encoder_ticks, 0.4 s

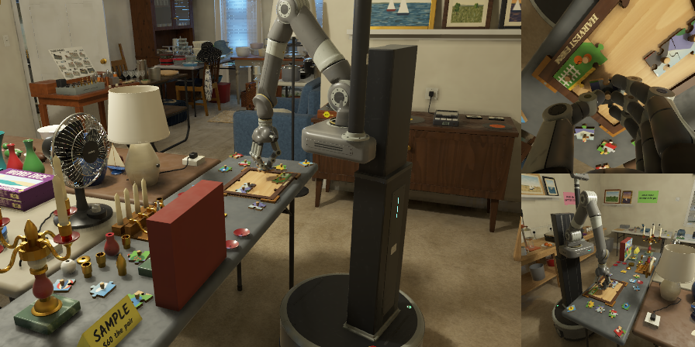R joints 0 34 -2 129 -2 19 -71, 460 -13 80, 0 0 -100, 47 88 0, 9, tips 0 -17 175, 30 14 178, 0 14 178, -30 13 177. Torso joints 779. Base. Camera -743 1473 722, 60 -72 -34, -77 -63 -2
2052,2437,2030,3520,2027,2263,1235,9,0,-17,175,30,14,178,0,14,178,-30,13,177,779,0,0,2048

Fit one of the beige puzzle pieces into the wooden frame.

1997,2461,2069,3486,1963,2273,1085,0,0,-16,175,30,14,177,0,12,177,-30,13,177,779,0,0,2048
